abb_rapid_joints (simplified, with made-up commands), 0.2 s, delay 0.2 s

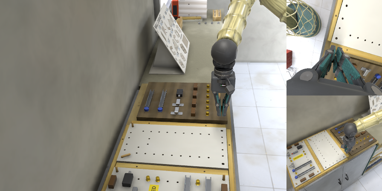R joints 133 44 58 124 -65 -75 -14, 577 -142 105, 0 -1 -100, 99 -14 0, 6. Torso joints 545. Base. Camera 770 837 777, 8 -85 -52, -100 -4 -9
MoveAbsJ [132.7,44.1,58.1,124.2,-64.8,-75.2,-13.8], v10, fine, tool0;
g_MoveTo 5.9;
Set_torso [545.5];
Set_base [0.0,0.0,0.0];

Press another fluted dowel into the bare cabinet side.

MoveAbsJ [129.8,32.9,61.7,119.7,-62.4,-71.5,-8.1], v300, fine, tool0;
g_MoveTo 0.0;
Set_torso [546.8];
Set_base [0.1,0.0,0.0];
